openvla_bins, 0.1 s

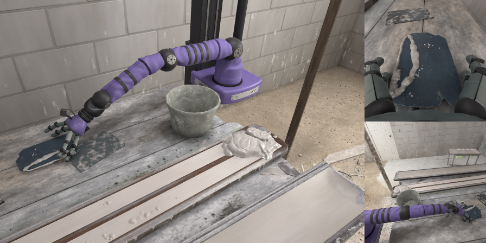R -494 93 1081, -70 71 -8, -58 -49 65, 126, tips 18 -88 137, 18 88 138, -18 88 138, -18 -88 138. Camera 752, 3 -80 -59

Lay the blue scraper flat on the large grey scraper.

128 126 127 128 128 128 255 128 132 131 128 124 131 128 124 131 128 133 131
